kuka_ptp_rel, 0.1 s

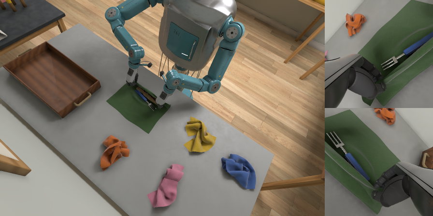R joints 68 33 -84 106 48 -83 74, 440 -108 857, -33 -1 -94, 94 1 -33, 0, tips 16 42 122, 21 55 124, 4 57 124. L joints 31 13 -33 106 15 -105 37, 442 117 857, -33 0 -94, -94 -1 33, 1, tips 15 -41 122, 20 -55 124, 4 -57 124. Torso joints 325. Base. Camera 949 357 1792, -44 -20 -87, -60 79 12

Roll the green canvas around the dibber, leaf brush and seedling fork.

R: PTP_REL {A1 0.34, A2 -0.74, A3 0.34, A4 -2.12, A5 1.28, A6 0.17, A7 -1.23}
L: PTP_REL {A1 1.71, A2 0.50, A3 -0.74, A4 -1.93, A5 1.89, A6 0.30, A7 0.56}
L: GRIP(0.0)
